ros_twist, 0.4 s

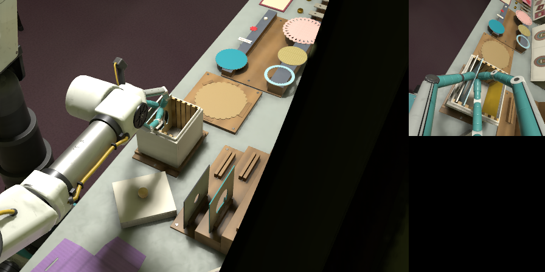R 320 155 128, 5 71 -70, 100 -9 -2, 5, tips 0 -10 199, 7 5 199, -6 5 199. Base. Camera 742 -569 978, -26 61 -75, 91 41 1

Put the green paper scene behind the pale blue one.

twist: {linear: {x: 0.009, y: -0.001, z: 0.033}, angular: {x: 0.00, y: 0.00, z: 0.00}}
gripper: {position: 0.016}
thumb: {thumb_x: 0.000, thumb_y: -0.018, thumb_z: 0.000}
index: {index_x: 0.020, index_y: 0.011, index_z: 0.000}
middle: {middle_x: -0.020, middle_y: 0.008, middle_z: 0.000}
cmd_vel: {linear: {x: 0.000, y: 0.000}, angular: {z: 0.000}}
